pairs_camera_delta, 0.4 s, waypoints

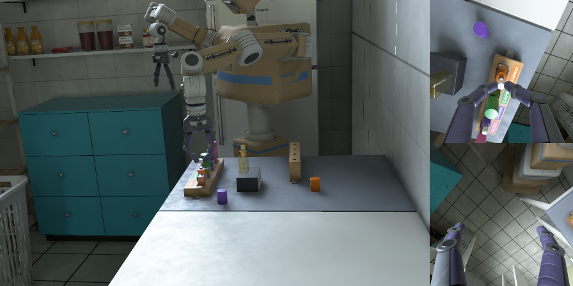R -222 -254 2108, 8 96 27, 57 18 -80, 126, tips 0 -74 146, 0 74 147. L -47 49 1552, 7 96 27, -98 11 -14, 9, tips 0 13 146, 0 -13 147. Base. Camera 581, -7 -96 -27

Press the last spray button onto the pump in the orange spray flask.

R: position x=+0 y=+0 z=+0 thumb thumb_x=+0 thumb_y=+0 thumb_z=+0 index index_x=+0 index_y=+0 index_z=+0 | L: position x=+0 y=+5 z=+1 rotation rx=+0.0 ry=+0.4 rz=-1.5 grip=-9 thumb thumb_x=+0 thumb_y=-13 thumb_z=-5 index index_x=+0 index_y=+20 index_z=-9 | base forward=+0 left=+0 turn_left=+0.0
